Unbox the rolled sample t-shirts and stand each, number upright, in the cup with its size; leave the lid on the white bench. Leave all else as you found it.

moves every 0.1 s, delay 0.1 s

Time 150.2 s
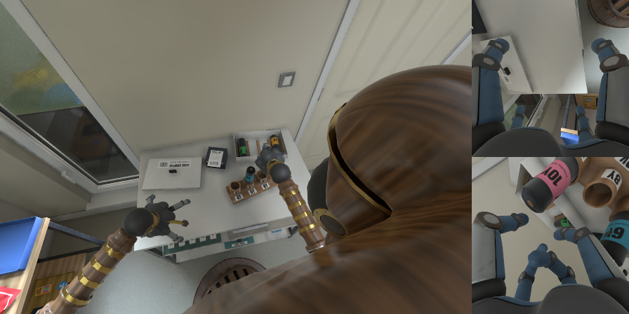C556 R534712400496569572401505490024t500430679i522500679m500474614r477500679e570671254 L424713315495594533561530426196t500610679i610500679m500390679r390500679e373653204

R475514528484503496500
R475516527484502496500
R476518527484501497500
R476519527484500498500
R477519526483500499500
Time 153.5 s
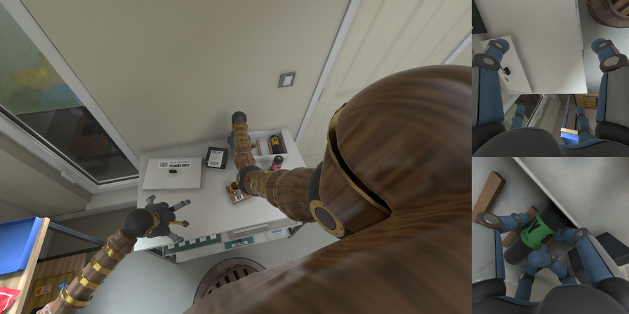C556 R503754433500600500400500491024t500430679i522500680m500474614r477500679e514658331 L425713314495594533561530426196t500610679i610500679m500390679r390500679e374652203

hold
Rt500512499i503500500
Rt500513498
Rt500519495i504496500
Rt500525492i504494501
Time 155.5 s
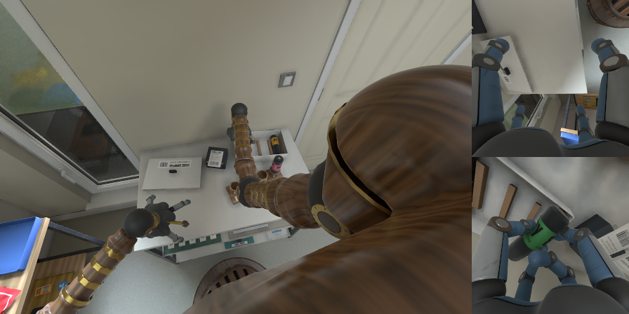C556 R504732432501600510401500511007t500448680i522501679m500474614r477502679e514664321 L425713314495594533561530426196t500610679i610500679m500390679r390500679e374652203

R503478493509518502500
R503481492509517502500
R504484491508516503500
R504485491508516504500
R504487491508517504500
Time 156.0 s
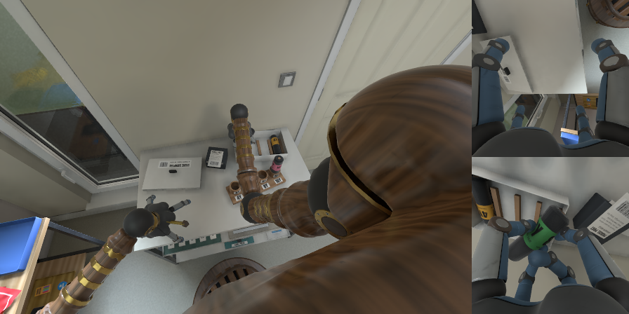C556 R506720428503596527411491544007t500448680i522502679m500474614r477502679e519671306 L425713315495594533561529426196t500610679i610500679m500390679r390500679e374653203

R504488491509517505500
R504489490509516505500
R504490490508516506500
R504491490508515507500
R505492490508515507500
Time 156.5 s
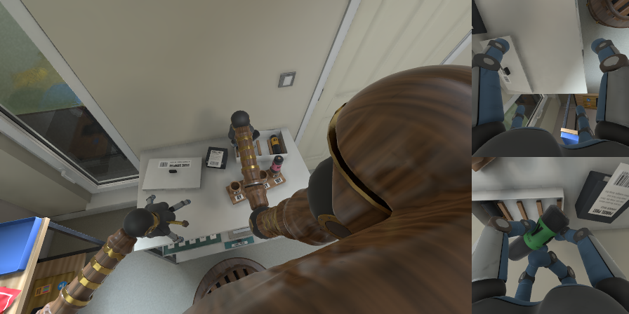C556 R507714424504592539428475565007t500448680i522502679m500474614r477502679e525674297 L425713315495594533561529426196t500610679i610500679m500390679r390500679e374653203

R505492490509515508500
R506492489509515509500
R506493489508514510500
R506494489508514510500
R506494488508514510500
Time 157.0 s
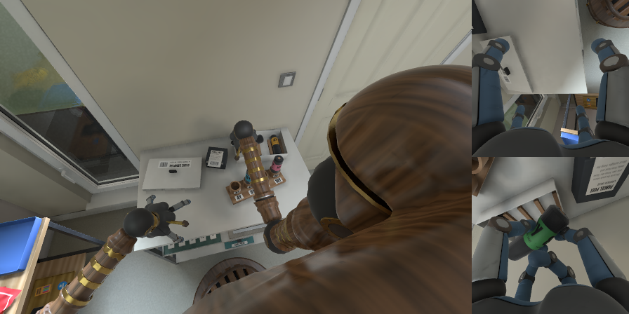C556 R510710420503585552455455577007t500448680i522502679m500474614r477502679e538676287 L425713315495594533561529426196t500610679i610500679m500390679r390500679e373653203

R507494488508513511500
R508494488508512512500
R508494487508512513500e531497482
R509494486508512513500
R510495486508511513500
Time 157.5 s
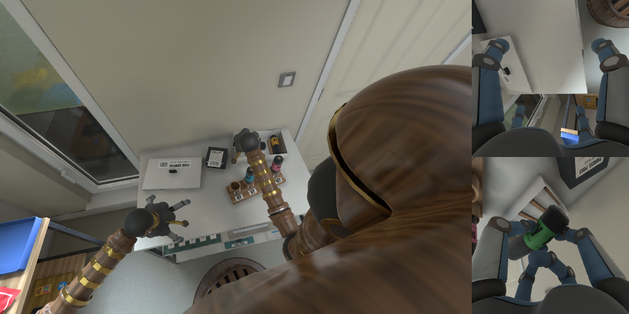C556 R514706413500576565490435576007t500448680i522502679m500474614r477502679e557676274 L425713315495594533561529426196t500610679i610500679m500390679r390500679e373653203

R511496486507511514500
R511496486507510515500
R512496486507509515500
R512496485507508515500
R513497485507508516500
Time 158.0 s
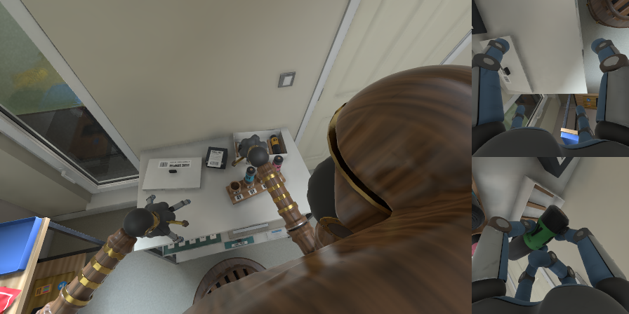C556 R519704407495567574520428566007t500448680i522502679m500474614r477502679e568673263 L424713315495594533561529426196t500610679i610500679m500390679r390500679e373653203

R514497485507507516500
R515498484507507517500
R515499484507506517500
R515500485507505517500
R516500486507504517500
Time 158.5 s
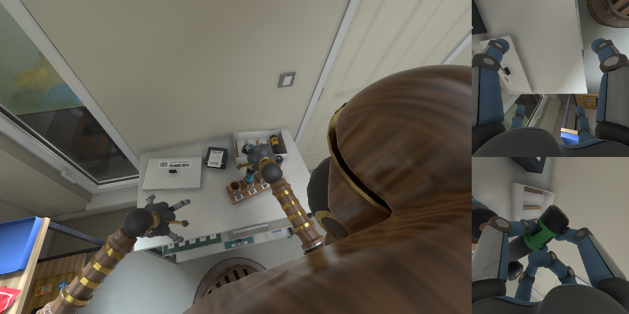C556 R525703400487554583551432552007t500448680i522502679m500474614r477502679e577666246 L424713315495594533561530426196t500610679i610500679m500390679r390500679e373653204

R517502486507503518500
R518504486507502518500
R518505487507502518500
R517506488507501518500
R517508489506500518500
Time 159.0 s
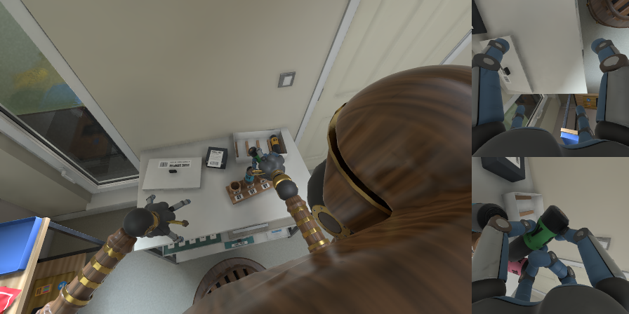C556 R534704393477537590575448541006t500448680i522502679m500474614r477502679e581659232 L424713315495594533561530426196t500610679i610500679m500390679r390500679e373653204

R516510490506499518500
R514511491507498518500
R512513492507498518500
R510514494507497518500e517498515
R507514495507496517500
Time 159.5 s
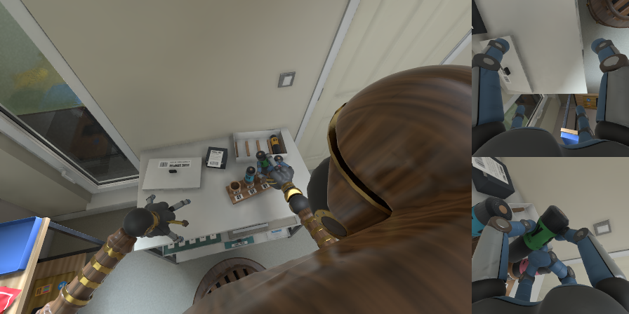C556 R541709388466517593588472537006t500448680i522502679m500474614r477502679e593654233 L424713315495594533561530426196t500610679i610500679m500390679r390500679e373653204

R503512497506496514500
R501509498504497511500
R499506498502499506500
R500502498501500503500
R500499499
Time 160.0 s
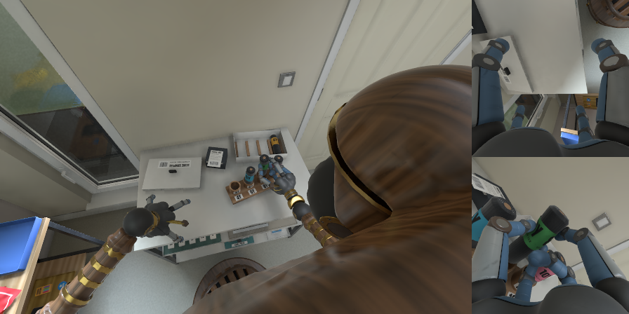C556 R543715387459500591591490541006t500448680i522502679m500474614r477502679e597655241 L424713315495594533561530426196t500610679i610500679m500390679r390500679e373653204

hold
hold
R500503499499500499500
R499507499498500499500
R499512499498499499500
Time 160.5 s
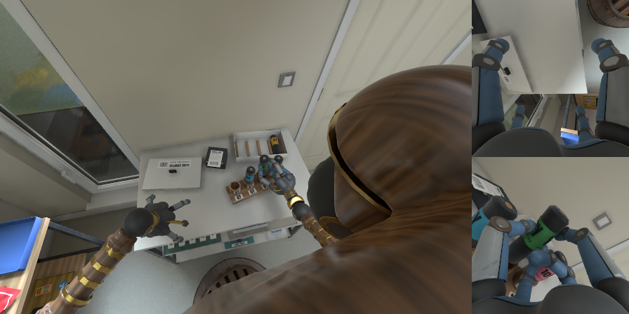C556 R543717387459501591591490541006t500448680i522502679m500474614r477502679e597655242 L424713315495594533561530426196t500610679i610500679m500390679r390500679e373653204

R500516499
R501518500499500500500
R500520500
R500519499
R500517499
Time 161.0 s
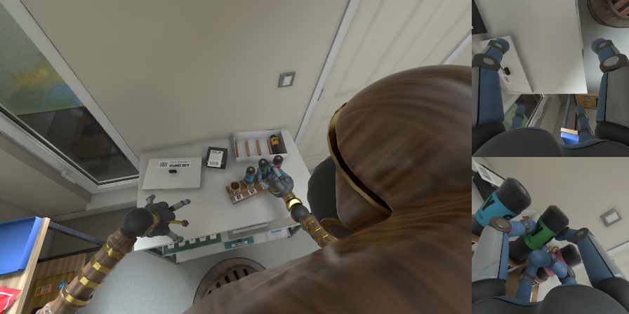C556 R543727387458502591590491542006t500448680i522502679m500474614r477502679e595658247 L424713315495594533561530426196t500610679i610500679m500390679r390500679e373653204

R500512499
R500508498
hold
R500500499
hold
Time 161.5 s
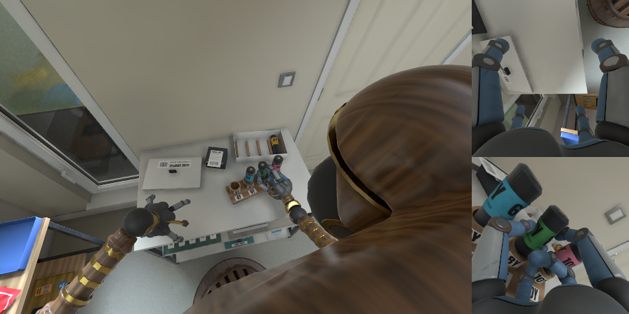C556 R543731387458502591590491542006t500448680i522502679m500474614r477502679e593660249 L424713315495594533561530426196t500610679i610500679m500390679r390500679e373653204

hold
Rt500482499
hold
hold
hold
hold
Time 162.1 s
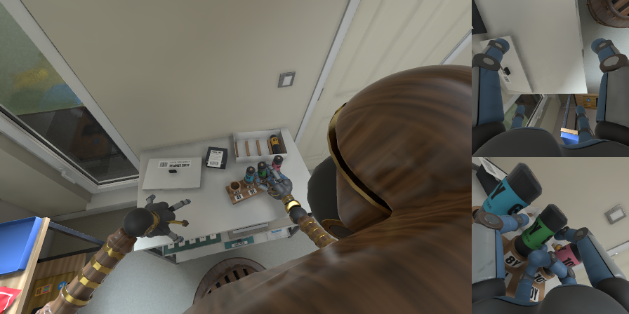C556 R543731387458503591590491542024t500431679i522500679m500474614r477501679e593660249 L424713315495594533561530426196t500610679i610500679m500390679r390500679e373653204

hold
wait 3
R504498495
R508496490
R511491483495501499500
R512485479490502498500
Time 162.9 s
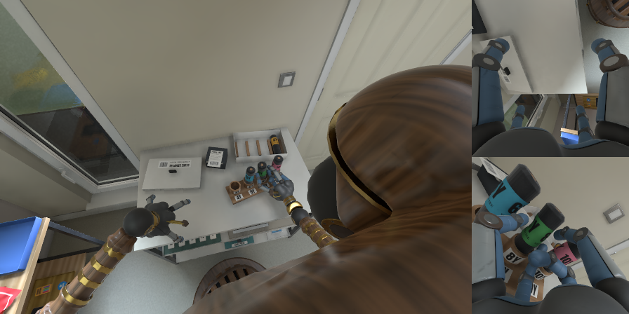C556 R545730384459504591590491542024t500430679i522500679m500474614r477500679e595658247 L424713315495594533561529426196t500610679i610500679m500390679r390500679e373653204

R512478481486504497500
R510473486484505497500
R507469493483506497500
R506468501484507496500
R505470511484508495500
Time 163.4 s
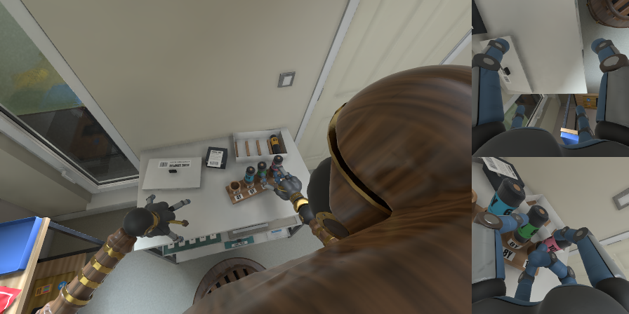C556 R550718378468532589594497535024t500430679i522500679m500474614r477500679e600647229 L424713316495594533561530426196t500610679i610500679m500390679r390500679e373653204

R505472519485510494500
R506476528486511493500e461529510
R507481533487511492500
R507487537487511492500
R508491539488511492500e468535552
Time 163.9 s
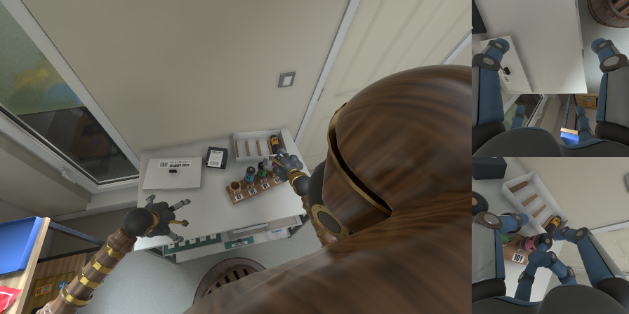C556 R554706391490557581598492518024t500430679i522500679m500474614r477500679e584657230 L424713315495594533561530426196t500610679i610500679m500390679r390500679e373653204

R507497538488510492500e471531557
R507502537489509492500
R507504536489508492500
R506506534489506493500
R505508532488505494500
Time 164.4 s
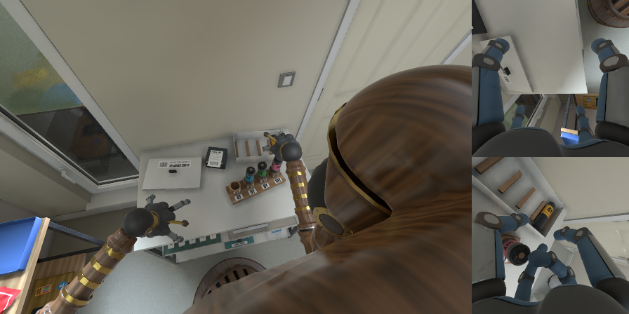C556 R559706411511573568598480505024t500430679i522500679m500474614r477500679e565673258 L424713315495594533561530426196t500610679i610500679m500390679r390500679e373653204

R506510531488504495500
R507511530488503497500
R507512529487502499500
R506512529487502501500e458492562
R507513530487501502500e466486564
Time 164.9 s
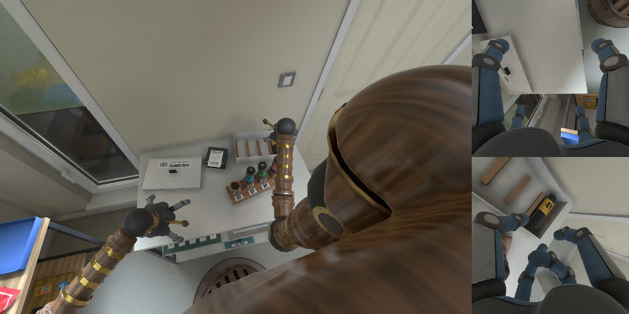C556 R564712427518586548597476505024t500430679i522500679m500474614r477500679e540676289 L424713315495594533561530426196t500610679i610500679m500390679r390500679e373653203

R510513531486500503500e472481568
R508515532486500504500e482476569
R508515532486501505500e496472568
R509514529486501506500e508469565
R510512525486501507500e514467561
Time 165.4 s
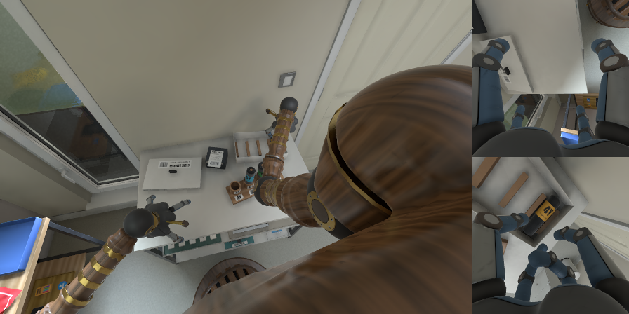C556 R569722444510597520599488510024t500430679i522500679m500474614r477500679e531662331 L425713314495594533561530426196t500610679i610500679m500390679r390500679e373652203

R508511523487502507500
R506508520489502506500
R503505515491501505500
R501502507495501503500
R500500501
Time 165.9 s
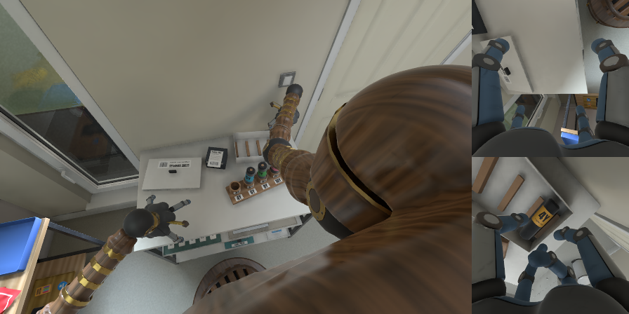C556 R572727453500600500600500508024t500430679i522500679m500474614r477500679e538645354 L424713314495594533561530426196t500610679i610500679m500390679r390500679e373652202

R500499498500500500500
R500498499
hold
hold
R500500499 L500500499
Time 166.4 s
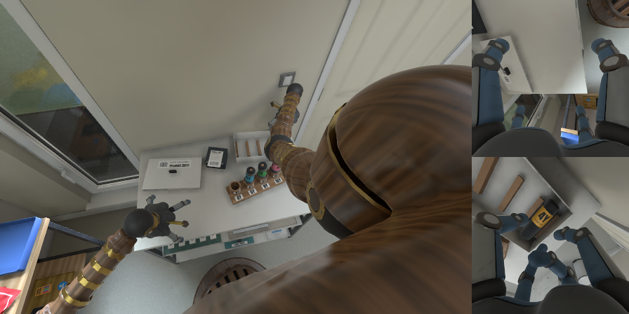C556 R572727454500600500600500508024t500430679i522500679m500474614r477500679e539644355 L425713314495594533561530426196t500610679i610500679m500390679r390500679e373652203

R499504498e501504502 L500505498e499505502
R499512498e500513502 L500513498e499514502
R500519498e500519502 L500520498e500521502
R500521499e501519502 L500523499e501522501
R500520499e501518502 L500521499e501521501
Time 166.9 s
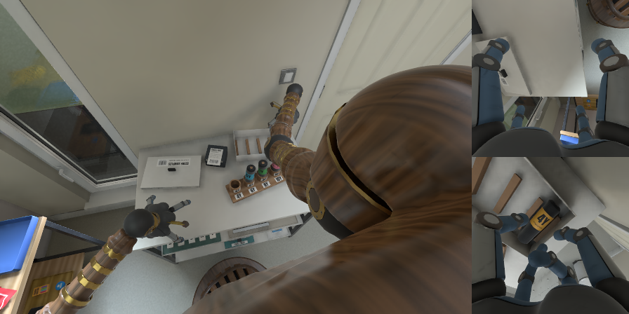C556 R572728454500600500600500508024t500430679i522500679m500474614r477500679e539643355 L425713314495594533561530426196t500610679i610500679m500390679r390500679e373651203

R500514498e500517502 L500515499e500519502
R500506498e500509502 L499507498e499511502
L499501498
hold
hold
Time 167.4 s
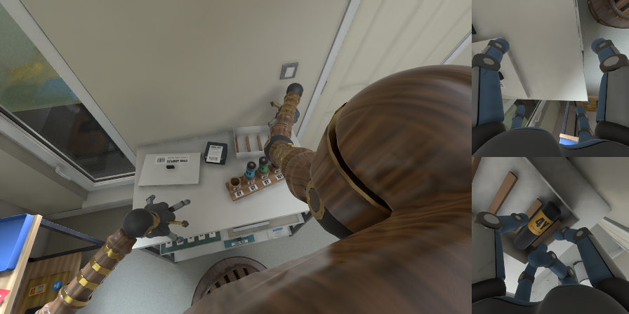C556 R572727454500600500600500508024t500430679i522500679m500474614r477500679e539644355 L424713314495594533561530426196t500610679i610500679m500390679r390500679e373652202

hold
R499504499
R499511499
R499522499
R499528499500499500500
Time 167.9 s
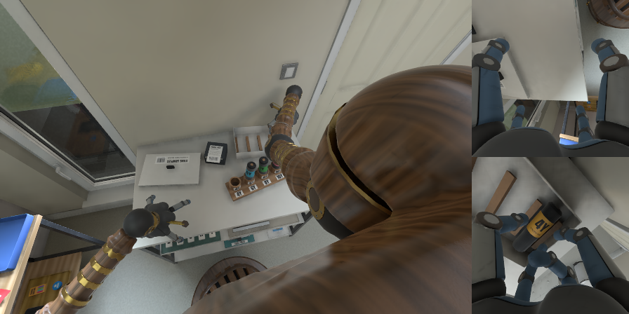C556 R572731454500600500600500508024t500430679i522500679m500474614r477500679e539644356 L424713314495594533561530426196t500610679i610500679m500390679r390500679e373652203

R498524498
R499515498
R499506498
hold
hold
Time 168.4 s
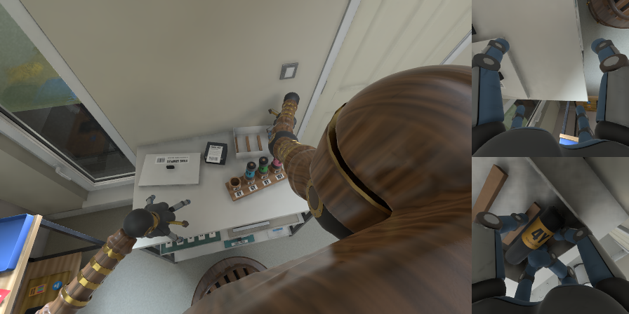C556 R571741454500600500600500509024t500430679i522500679m500474614r477500679e542642357 L424713314495594533561530426196t500610679i610500679m500390679r390500679e373652202

hold
Rt500514500
R500499499t500522500
Rt500521500
Rt500513500
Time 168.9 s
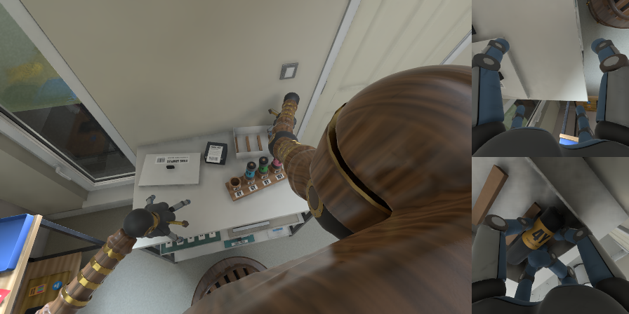C556 R571741454500600500600500509008t500447680i523501679m500474614r477501679e542642358 L424713314495594533561530426196t500610679i610500679m500390679r390500679e373652203

hold
hold
hold
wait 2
R500488498
R500476498501500500500
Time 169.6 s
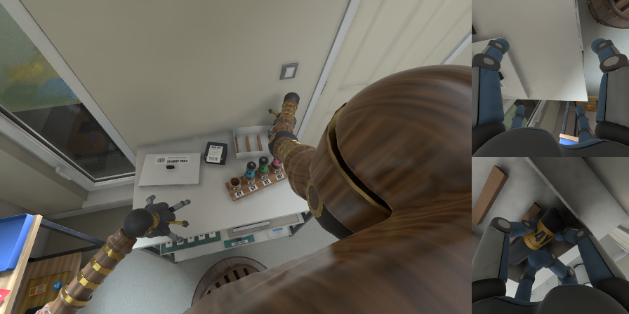C556 R571740454500600500600500509005t500450681i523502679m500474614r477502679e542642358 L424713314495594533561530426196t500610679i610500679m500390679r390500679e373652203

R500464498504499503500 L500499498
R499458496507498506500
R492459492509497507500
R485463486511497508500
R478466480512497509500
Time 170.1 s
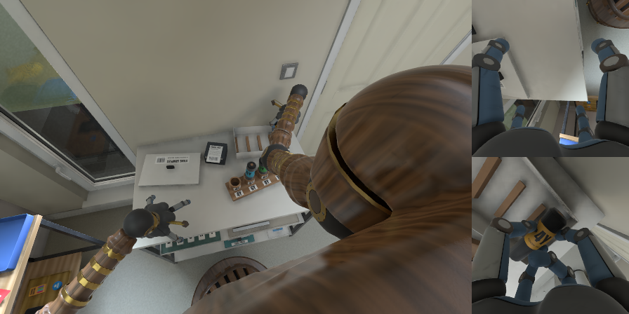C556 R569721452492599512599507513004t500450681i523502679m500474614r477502679e536650349 L424713314495594533561530426196t500610679i610500679m500390679r390500679e373652203

R471468475513496509500
R465471472513496509500
R462474470513496509500
R460476469514495509500
R460479467514495509500
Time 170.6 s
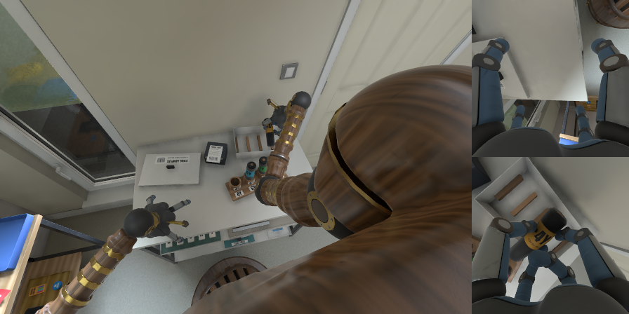C556 R549703438474589537595518524004t500451681i523502679m500474614r477502679e530668318 L425713314495594533561529426196t500610679i610500679m500390679r390500679e373652203

R460481467514495508500
R461483467514496508500
R462485467514496507500
R465487467514496506500
R466488466514496506500e535502439
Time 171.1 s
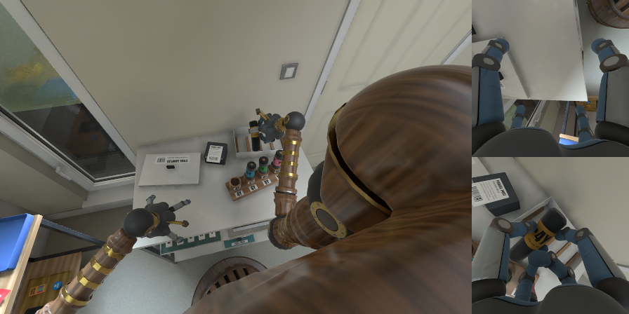C556 R529694423463575555592520535004t500451681i523502679m500474614r477502679e540676291 L425713315495594533561529426196t500610679i610500679m500390679r390500679e373652203

R465489463515496506500e533497438
R466490460516496506500
R468491457516496505500
R471493455516497504500
R475496453516497504500
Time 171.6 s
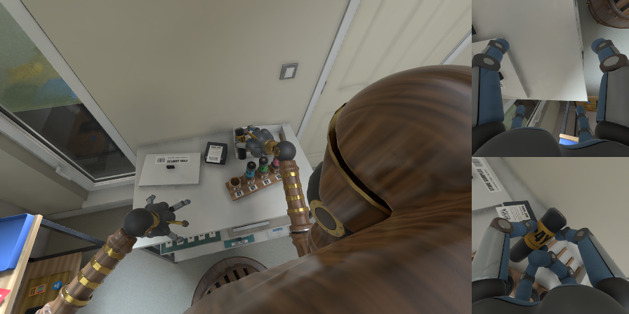C556 R511688403454554570588515546004t500451681i523502679m500474614r477502679e559674257 L424713315495594533561529426196t500610679i610500679m500390679r390500679e373652204

R480500453517497504500
R485505455518498503500
R490510458518499503500
R495516463517499503500
R501521470517500502500
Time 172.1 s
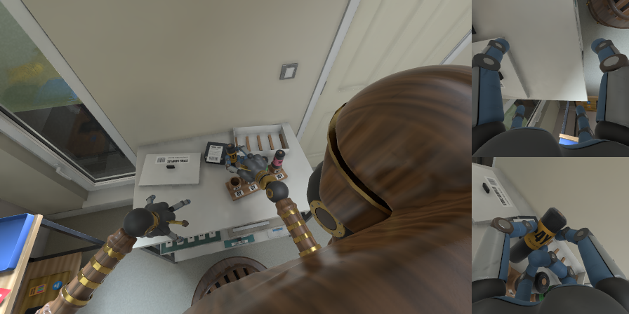C556 R501690379450525583586503551004t500451681i523502679m500474614r477502679e580657227 L424713315495594533561530426196t500610679i610500679m500390679r390500679e373652204

R506524476517500502500
R508523481516501502500e537491521
R507519487514501501500e518498517
R505513491510501501500e507502512
R502507495506500501500
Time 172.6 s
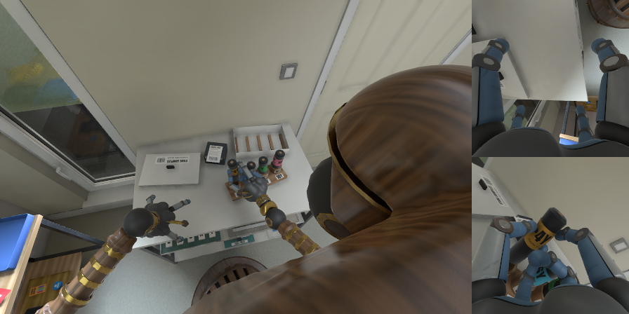C556 R503700370450503587586492550004t500451681i523502679m500474614r477502679e594653233 L424713315495594533561530426196t500610679i610500679m500390679r390500679e372652204

R501502497
R501500499
hold
hold
hold
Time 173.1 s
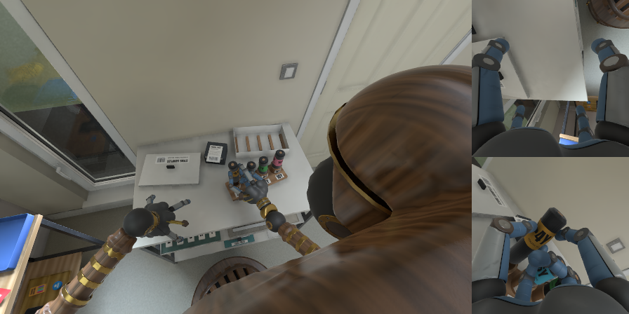C556 R504701369450499587586490550004t500451681i523502679m500474614r477502679e596653236 L424713315495594533561530426196t500610679i610500679m500390679r390500679e373652204

hold
R501502499499501501500
R501506498498501501500
R501511498498500502500
R501516499498500502500
R501520500498500501500
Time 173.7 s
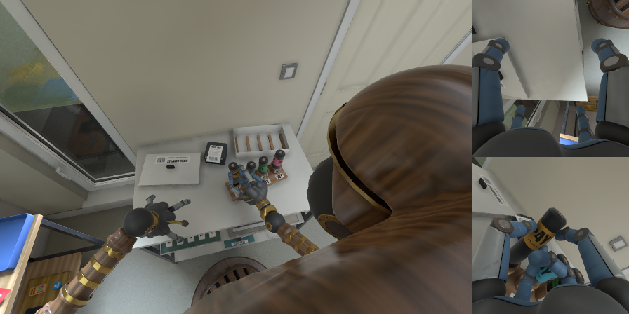C556 R504704369451500587587493549004t500451681i523502679m500474614r477502679e596654236 L424713315495594533561530426196t500610679i610500679m500390679r390500679e373652204

R501521500
R501520499
R500518499
R500513499
R500508499
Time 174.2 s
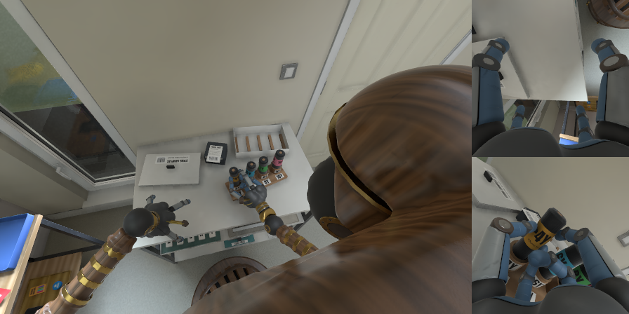C556 R504716369451501587587495549004t500451681i523502679m500474614r477502679e594657242 L424713315495594533561530426196t500610679i610500679m500390679r390500679e373652204

R501504499
hold
hold
hold
Rt500481499
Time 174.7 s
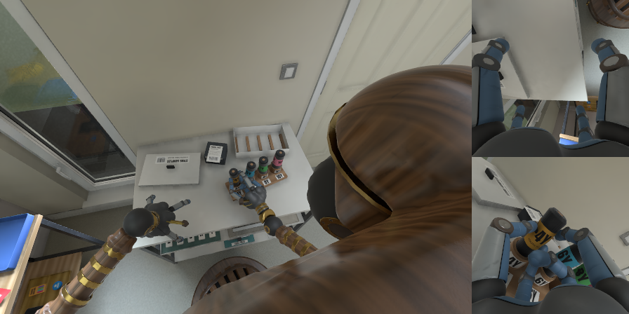C556 R505718369451502587587495549004t500451681i523502679m500474614r477502679e594657242 L424713315495594533561530426196t500610679i610500679m500390679r390500679e373652204

hold
Rt500483499
hold
Rt500498499
R500499499
hold
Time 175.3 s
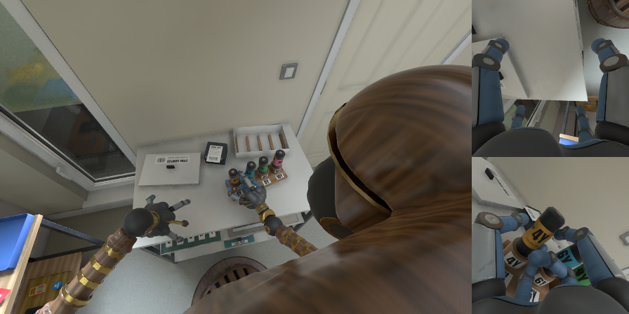C556 R505718369451502587587495549024t500430679i523500679m500474614r477501679e594657242 L424713315495594533561530426196t500610679i610500679m500390679r390500679e373652204

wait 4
R501500499
hold
hold
hold
R505497495
